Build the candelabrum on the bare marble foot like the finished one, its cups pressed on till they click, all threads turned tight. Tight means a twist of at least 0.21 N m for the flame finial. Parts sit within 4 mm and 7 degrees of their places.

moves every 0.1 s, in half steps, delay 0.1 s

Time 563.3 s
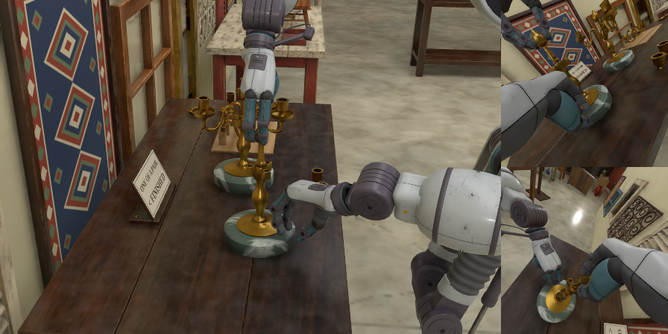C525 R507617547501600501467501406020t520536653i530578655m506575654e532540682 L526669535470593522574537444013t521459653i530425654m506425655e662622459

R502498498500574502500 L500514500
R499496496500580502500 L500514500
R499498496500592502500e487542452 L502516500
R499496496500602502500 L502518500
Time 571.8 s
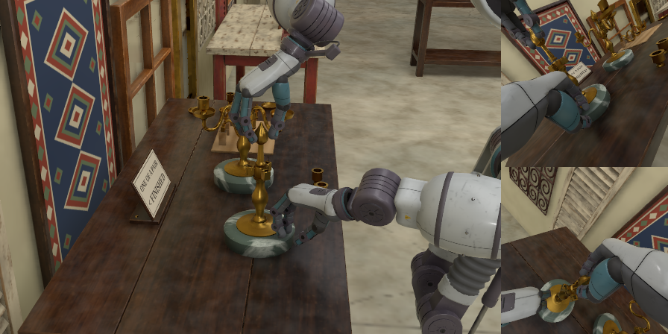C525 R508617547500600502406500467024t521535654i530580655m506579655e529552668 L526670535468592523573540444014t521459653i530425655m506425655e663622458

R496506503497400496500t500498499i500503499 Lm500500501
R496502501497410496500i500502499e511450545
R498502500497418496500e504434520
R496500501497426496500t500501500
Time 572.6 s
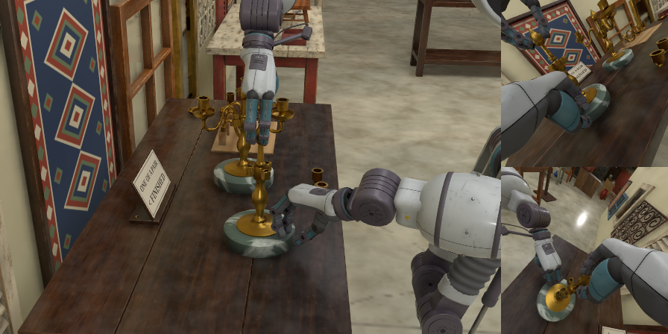C525 R507617548499600501494501400028t521534653i530583654m506582655e531537680 L526671535468592523573539444014t521459653i530425655m506424654e663622458

R498500498499432496500
R498504498499428496500
R496500499502418498500
R498504498502406498500e480534418 Li500500501
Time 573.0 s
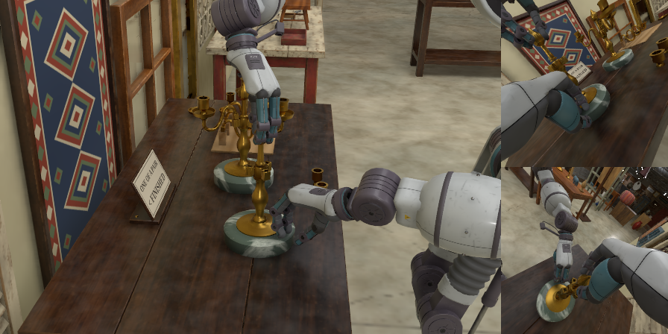C525 R507617548499600500543500410028t521534653i530583654m506582655e530551674 L526671535468592523573539444014t521459653i530425654m506425654e663622458

R498502498502394498500
R495502497502386498500e473504383
R497502496502382498500
R498500498504380499500e482480373
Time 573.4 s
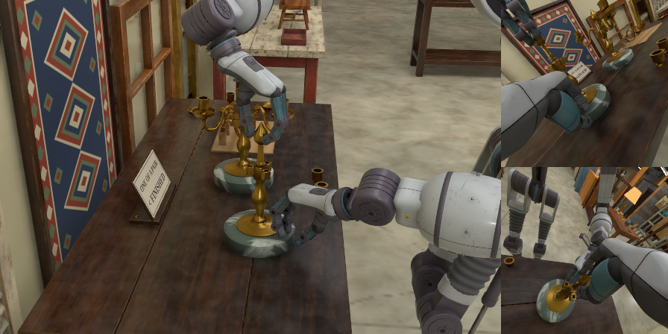C525 R507617548500600499589500454028t521534653i530583654m506582655e527554659 L526671535468592523573539444014t521459653i530425655m506424654e663622458

R498500498504408499500 Lm500501502
R498498498504452499500 Li500500499
R498504500
hold
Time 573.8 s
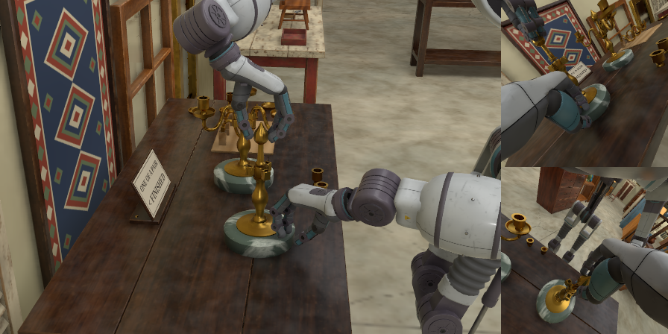C525 R507617548501600499600500505028t521534653i530583654m506582655e525552641 L526670535468592523573539444014t521459653i530425654m506424655e663622458

hold
Li500500501
hold
R497502496
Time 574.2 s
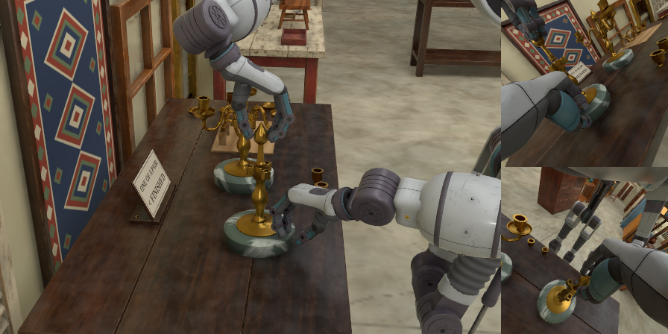C525 R507617548500600500600500504028t521534653i530583654m506582655e525552641 L526670535468592523573539444014t521459653i530424655m506425654e663622458

R495504497
hold
hold
Lm501501502
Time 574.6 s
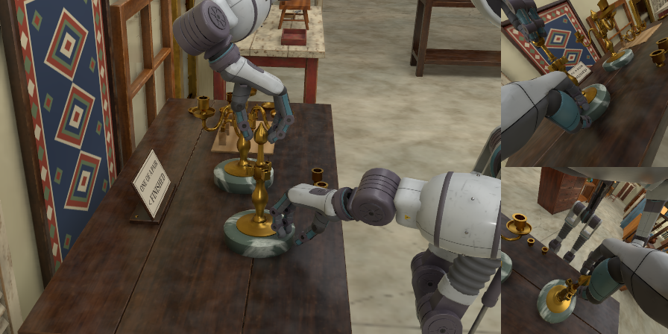C525 R507617548500600500600500504028t521534653i530583654m506582655e525552640 L526670535468592523573539444014t521459653i530425655m506425655e663622458

hold
Rt500501501m500498500
Rt500504501i499497501m500495500
R498502498500502500500t500505500m500495500
R498502498500504500500t500506500i500496500m500495500 Lm499501502
R498502498500514500500t500503499i500498499m500499499
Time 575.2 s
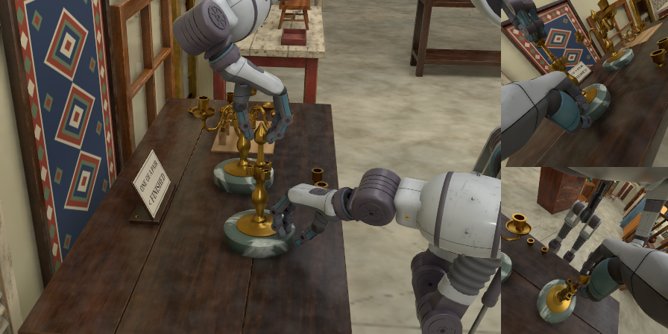C525 R507617548500600500600500503022t521537654i530581655m506578655e525552640 L526670535468592523573539444014t521459653i530425655m506425655e663622458

R498502498500552500500t501508498i500494499m500498499e503506548 Lm499501501
R498502498500592500500t502514496i500491498m500496498
R498502500500614500500t502517495i500489497m500495498e515510619
R498502500498618500500
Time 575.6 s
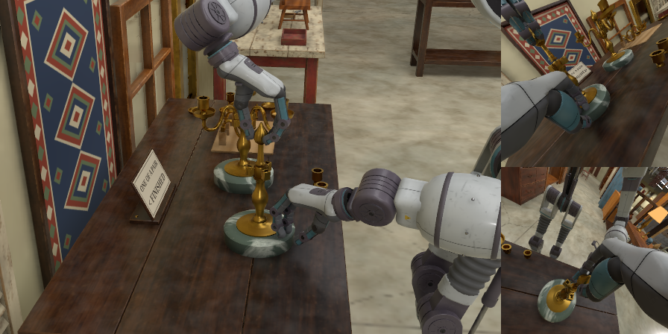C525 R507618547500600501593501463020t521538653i530580655m506577654e525553649 L526670535468592523573540444014t521459653i530425655m506425654e663622458

R498502500498614500500t502517496i499489497e525490617
R500502498496608501500
R499500496496594501500e520464584
R499502496496580501500
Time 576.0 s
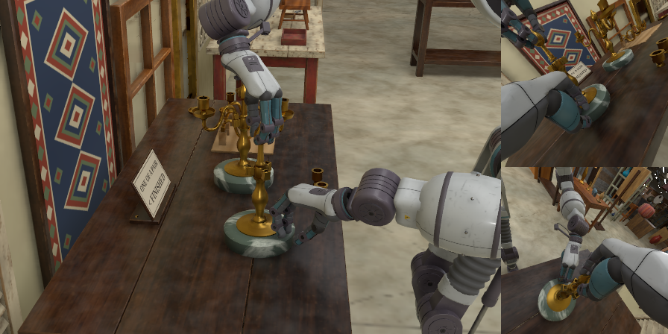C525 R507618548500600501541501409019t521538654i531580655m506576654e529551670 L526670535468592523573539444014t521459653i530425655m505425654e663622458

R497502496498570500500 Lm501500502
R497502496498566502500
R497502496498564502500e506464521
R497502496498562500500
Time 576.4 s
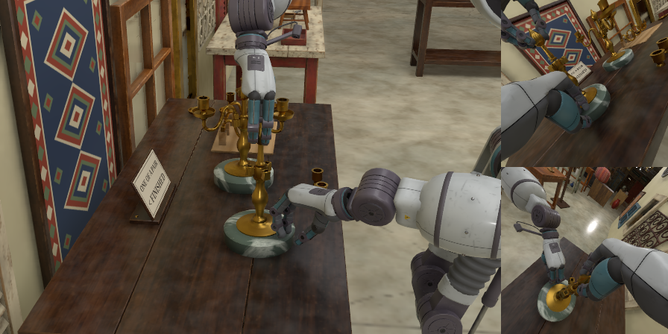C525 R507617548500600501494501400019t521537654i530579655m506576654e531542680 L526670535468592523573539444014t521459653i530425655m506425654e663622458

R497502496498562500500
R497502494500566502500
R499502494500572502500
R497502494500576502500
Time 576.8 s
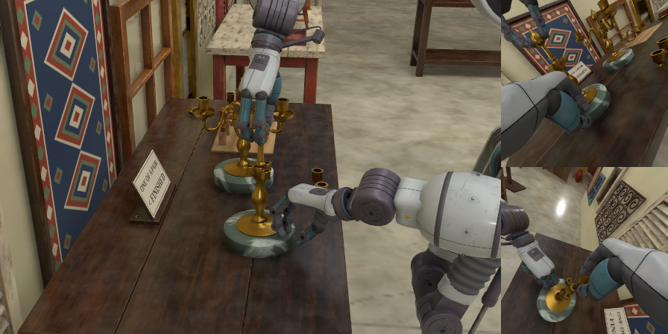C525 R507618547501600501452501413019t520537654i530579655m506576654e532540682 L526670535468592523573539444014t521459653i530425655m506424654e663622458

R497500494500582502500
R497500494500594502500t505518495e485544444 Lm500501502
R497500493500604502500
R497500493503612504500e476540395
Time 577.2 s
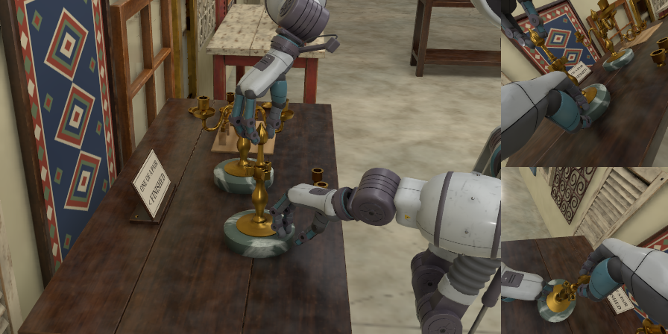C525 R508618547501600499407501463020t520537654i530579655m506576654e530551673 L526670535468592522573539444014t521459653i530425655m506425655e663622459

R497500493503604504500e479538390 Lm499500502
R497498493505566503500
R497498494504526501500
hold
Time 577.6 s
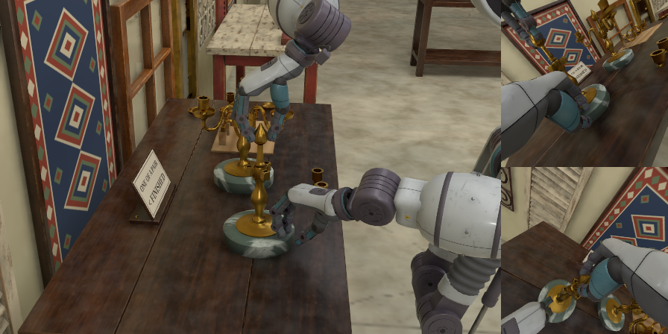C525 R507618547500600499401500511019t519538654i530579655m506577654e527556659 L526670535468592523573539444014t521459653i530425655m505425655e663622458

hold
Rt505516496i499490497
R497500496502490500500t502507499i500495499m500499500
R498500498502452500500t499500500i501500500m500501500 Lm501500501
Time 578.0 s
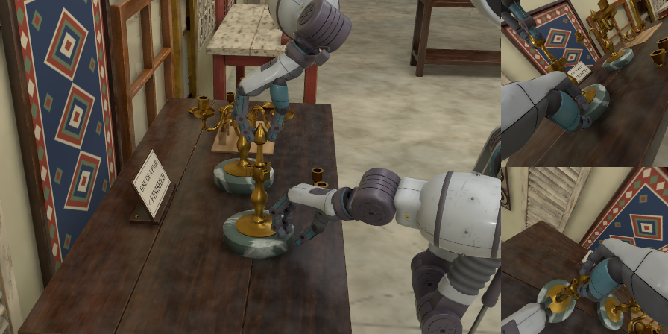C525 R507618547500600500401500511020t520538654i530580655m506577654e527556659 L526670535468592523573539444014t521459653i530425655m505425655e663622458

R498500500502412498500t500499500i500501500e514464585
R496502503500390498500e520456602
R497502505500388498500t500499500i499501500m500500499
R497502505498398498500t500499500i500502500m500502500e520458572
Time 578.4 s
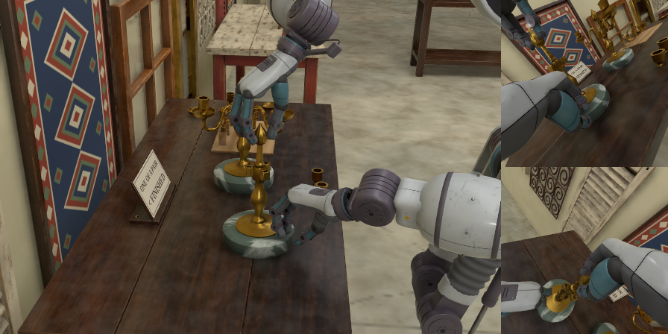C525 R507618546500600501411500454024t520536654i530581655m505579654e529550671 L526671535468592523573539444014t521459653i530425655m506424654e663622458

R496502503498408498500t499496500i500504500m500504500
R496502501497416496500t499497499m500504500e505436524 Li500500499
R494504503499424496500t500497499i500501500m500502500
R492500502500434498500t501500499i500499499
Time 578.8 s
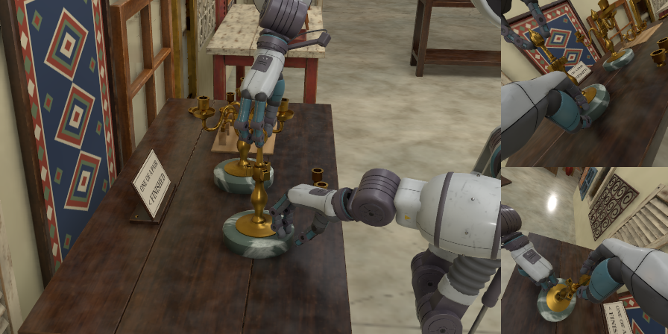C525 R508618547499600501460501408031t519533653i530585655m505583654e532536681 L526671535468592523573539444014t521459653i530425654m506424654e663622458

R494502501500438498500i500498499
R496502501500440498500t502501500 Lm500501502
R496500499500436498500e500566492 Li500500501
R498502498499432496500e503610485
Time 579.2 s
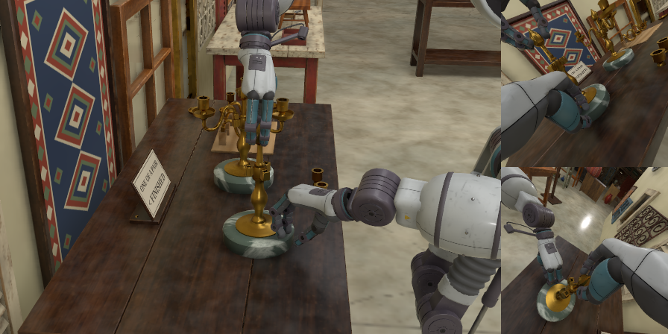C525 R507617547499600500501500400029t521533653i530583654m505583654e531539679 L526671535468592523573539444014t521459653i530425654m506424654e663622459

R498504500499430496500e501608471
R496502501500424498500
R496500501502410500500
R498500498502398500500e477520403 Lm501501502
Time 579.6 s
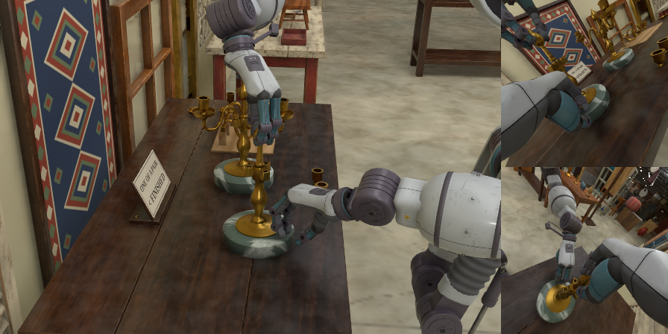C525 R507617548499600499544499410029t521533653i530583654m505583654e531554675 L526670535468592522573539444014t521459653i530425655m506425654e663622458

R498502498504388497500
R496500499504384497500e474490375 Li500500499
R496502499504380499500 Lm500501502
R496500501504394499500e485474389
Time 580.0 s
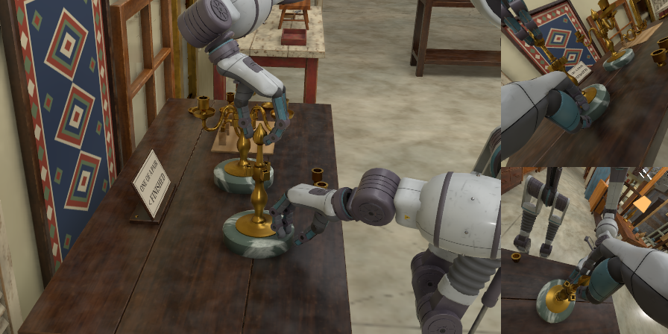C525 R507618548500600498594500465029t521533653i530583654m505583654e527557655 L525670535468592522573539444013t521459653i530425654m506425655e663622459

R500500500504434499500 Li500499501
R498500500
hold
hold
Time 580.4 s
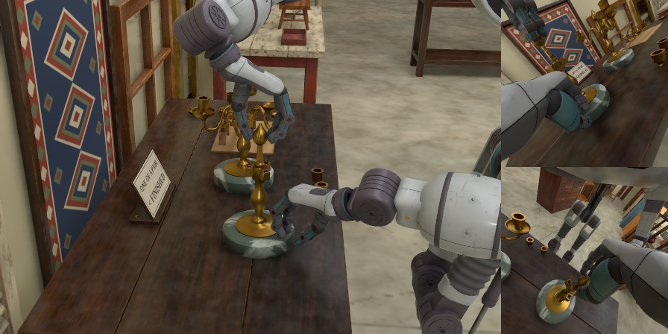C525 R507618548500600499600500504029t521533653i530583654m505583654e525554641 L526670535468592523573540444014t521459653i530424655m506424655e663622459

R496500501502498500500 Lm500501501
hold
Rt500502500i500499500m501498500
R498502498500502500500t500504500i500496500m501496500
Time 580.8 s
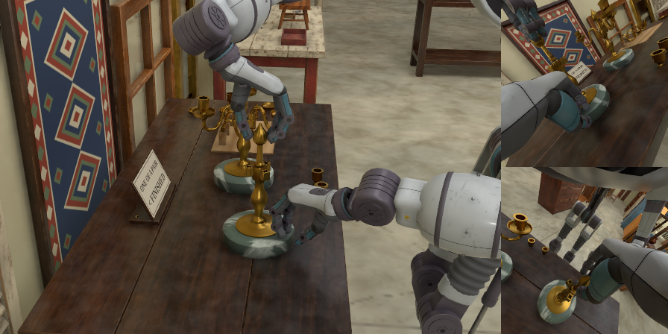C525 R507617548500600500600500505028t521534653i530583654m505582654e525553640 L526670535468592523573539444014t521459653i530424655m506424655e663622458

R498502500500504500500t500504500m500496500
Rt500499500i500496500m500496500
R498502500500516500500i500496500m500501500
R500502498500556500500i500496500m500501500e504510552
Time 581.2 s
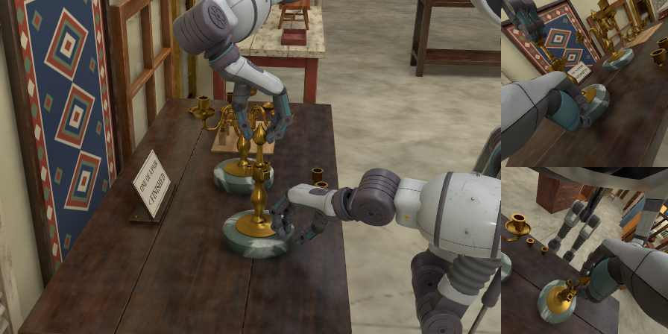C525 R507617548500600500600500500024t521534653i530578654m506579654e525554641 L526670535468592523573539444014t521459653i530424655m506424654e663622458

R498504498500596500500t500502500i499500500m500499500
R496502501500616500500t501509498i499497498m500497499e518514617
R496500501498618500500t501514497i499494498m500495499
R498498498498612500500t501515496i500491497m500495498e525494617
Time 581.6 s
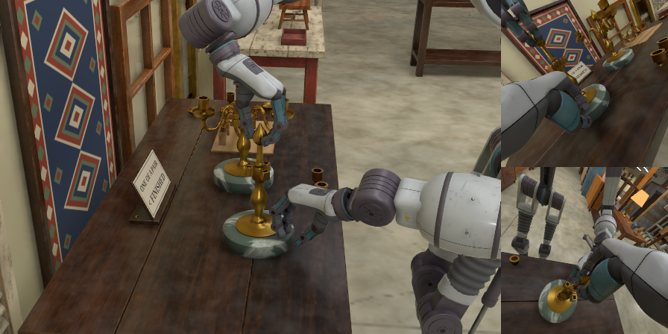C525 R507618548500600502576501435022t522537653i530579654m506579654e528556661 L525670535468592523573539444014t521459653i530424655m506425654e663622458

R500500498496606501500i500489497m500494498
R498500498496594501500m500494498e518458584
R498498498496580501500e512442563
R496498499496572503500
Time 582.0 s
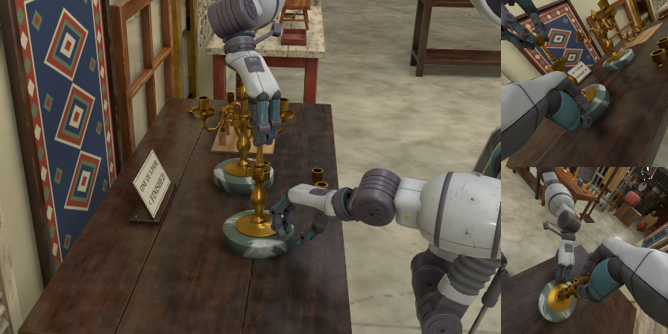C525 R507618547500600501521501402020t521537653i530578654m505578654e531549677 L526670535468592523573539444014t521459653i530424655m506424654e663622458

R496500499498570502500
R496500499498568502500e509484527
R496500499498566500500e510512520
R496500501498566500500 Lm500502501
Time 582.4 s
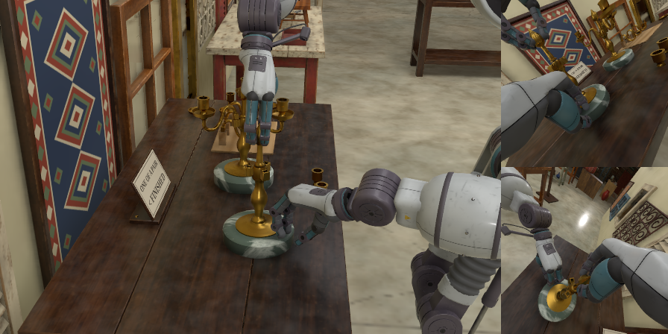C525 R507618547500600501480501402020t522537653i531578654m505578654e532543681 L526670535468592523573539444014t521459653i530424655m506424655e663622458

R496500501500570502500
R496500499500576502500
R496498499500580502500
R496498499500590502500e490540457
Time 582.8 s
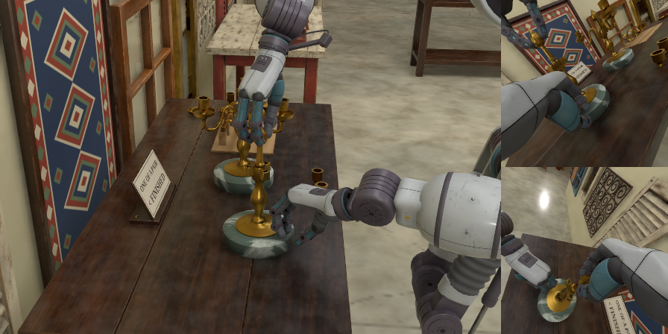C525 R507618547501600500431501428020t522537653i531578654m505578654e533551681 L526671535468592523573539444014t521459653i530424655m506424655e663622458

R498498498500600502500
R498498498500610502500e478538408
R498498498502614502500
R498496498502586502500
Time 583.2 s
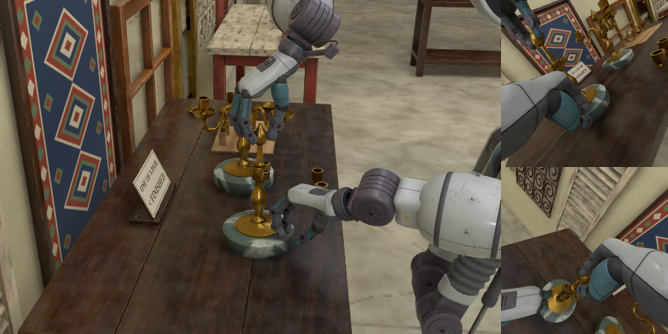C525 R507618547501600499402500482020t522537653i531578654m505578654e531558671 L526670535468592523573539444014t521459653i530424655m506424654e663622458

R500496500504542501500e492510449 Lm500502501
hold
Rt500511497i499492497m501495498
Rt500513497i499491497
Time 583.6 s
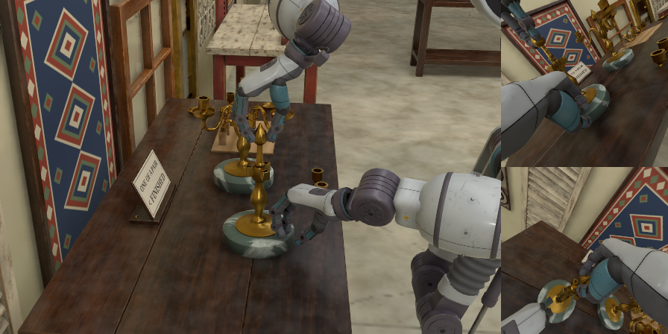C525 R507618547500600500401500511020t522537653i531578654m505578654e529562659 L525671535468592523573539444014t521459653i530424655m506425654e663622458

R498500500500500500500i499490497
hold
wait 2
R498502500500500500500
hold
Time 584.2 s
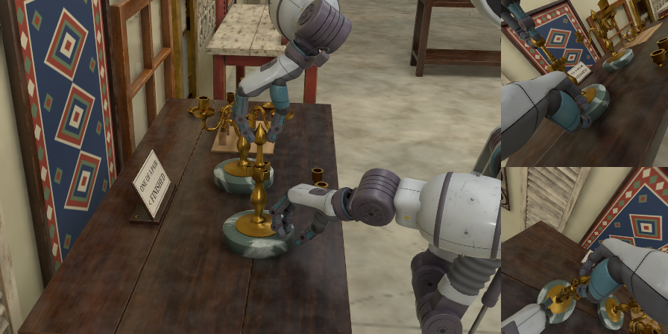C525 R507618547499600500401500511020t522537653i531578654m506578654e529562659 L526671535468592523573539444014t521459653i530424655m506424654e663622458

hold
hold
R500500500502496498500t500511497i499492498
R500498500502488498500t500505499i500497499m500498499 Lm500503502
R500498502502450498500t500499500i500500499m500501500
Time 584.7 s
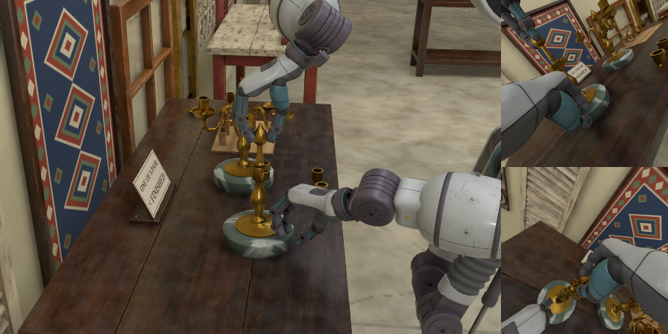C525 R507618547499600500401499511020t522537653i531578654m506578654e529562659 L526671535468592523573539444014t521459653i530424655m506424654e663622458

R500500502500410498500i500501500e513460589
R499500504500390498500t500499500m500501500 Lm501502501
R499502504498388498500t500499500i500501500m500501500e523454595
R498504502498396498500t500498500i500501500m500502500
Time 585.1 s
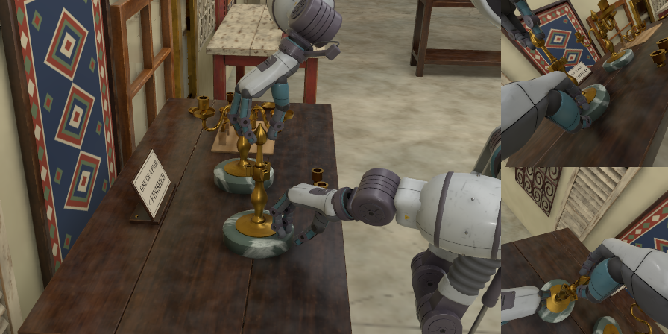C525 R507618547500600502411500455024t522535653i531580655m506579654e531554675 L526670535468592523573540444014t521459653i530424655m506425655e663622458

R498502500497406496500
R500502500497414496500e503440528
R498502500497422496500
R494500501497430496500
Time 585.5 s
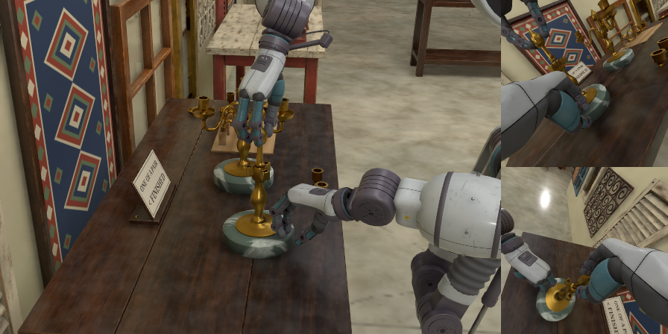C525 R508618547499600502449501414027t522533653i531581655m506581654e533546682 L525670535468592523573540444014t521459653i530424655m506424655e663622458

R496502501497434496500
R496500499497434496500 Lm500502500
R495500497497432496500e499560482
R497500496500430498500i500499499
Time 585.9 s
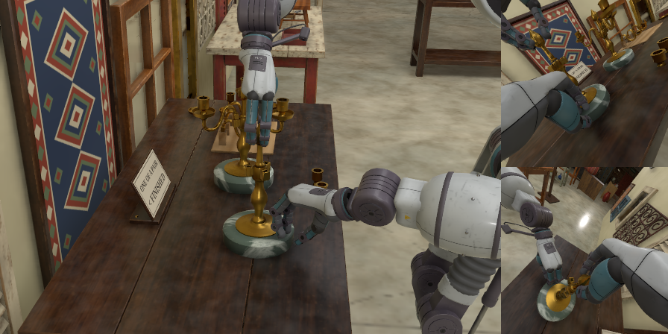C525 R507618548499600501493501400027t522533653i531582655m506581654e532542681 L526670535468592523573539444014t521459653i530424655m506424655e663622459

R498502500500430498500 Lm500503501
R496498499500420498500i499500500m500501500 Li500501499
R498502498500406498500t499500500i499501500
R497502496502394498500m500501500e476520399 Lm500503501
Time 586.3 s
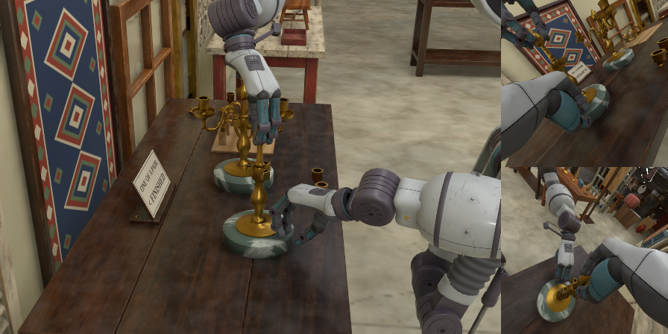C525 R507617548499600500541500409027t522533653i531582654m506581654e531553674 L525671535468592523573539444014t521459653i530425655m506424654e663622458

R496502499502388498500
R495502497502382498500e475486372
R498502498502380498500
R497498496504404499500
